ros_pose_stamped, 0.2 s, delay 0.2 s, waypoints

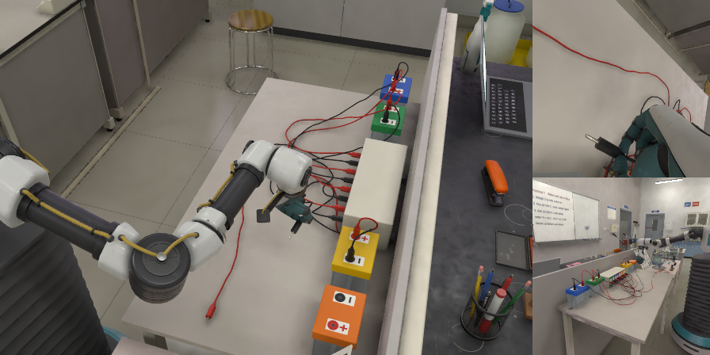R 443 -581 143, 28 -49 -83, 29 86 -41, 0, tips 17 36 106, 19 54 107, 6 45 63, -10 42 56, -22 41 51. Base. Camera -303 -917 1019, 64 37 -67, 51 -86 0
pose: {position: {x: 0.4429, y: -0.5812, z: 0.1434}, orientation: {x: 0.109, y: 0.949, z: -0.238, w: 0.175}}
gripper: {position: 0.0000}
thumb: {thumb_x: 0.0173, thumb_y: 0.0364, thumb_z: 0.1059}
index: {index_x: 0.0189, index_y: 0.0537, index_z: 0.1073}
middle: {middle_x: 0.0061, middle_y: 0.0447, middle_z: 0.0631}
ring: {ring_x: -0.0100, ring_y: 0.0423, ring_z: 0.0561}
little: {little_x: -0.0218, little_y: 0.0414, little_z: 0.0508}
base: {forward: 0.0000, left: 0.0000, turn_left: 0.000}

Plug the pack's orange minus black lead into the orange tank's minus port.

pose: {position: {x: 0.4710, y: -0.5994, z: 0.1684}, orientation: {x: 0.195, y: 0.895, z: -0.324, w: 0.237}}
thumb: {thumb_x: 0.0183, thumb_y: 0.0404, thumb_z: 0.1039}
index: {index_x: 0.0198, index_y: 0.0494, index_z: 0.1051}
middle: {middle_x: 0.0060, middle_y: 0.0448, middle_z: 0.0632}
ring: {ring_x: -0.0101, ring_y: 0.0424, ring_z: 0.0560}
little: {little_x: -0.0210, little_y: 0.0405, little_z: 0.0514}
base: {forward: 0.0005, left: -0.0001, turn_left: 0.001}
